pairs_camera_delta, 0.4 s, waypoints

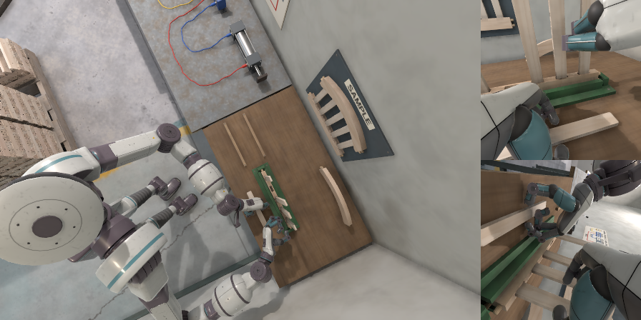R 224 327 1244, 84 -38 38, -44 -90 8, 24, tips 24 27 133, 25 89 135, 9 55 92. L 95 285 1388, 20 46 87, -90 44 -3, 24, tips 24 -28 133, 25 -89 135, 9 -55 93. Base. Camera 1407, 0 -6 -100

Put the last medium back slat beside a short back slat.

R: position x=-12 y=+6 z=-3 rotation rx=+0.1 ry=+0.0 rz=-0.1 grip=-1 thumb thumb_x=+0 thumb_y=+0 thumb_z=+0 index index_x=+0 index_y=+1 index_z=+0 middle middle_x=+0 middle_y=+0 middle_z=+0 | L: position x=+0 y=+0 z=+0 grip=+1 thumb thumb_x=+0 thumb_y=+0 thumb_z=+0 index index_x=+0 index_y=+0 index_z=+0 middle middle_x=+0 middle_y=+0 middle_z=+0 | base forward=+0 left=+0 turn_left=+0.0
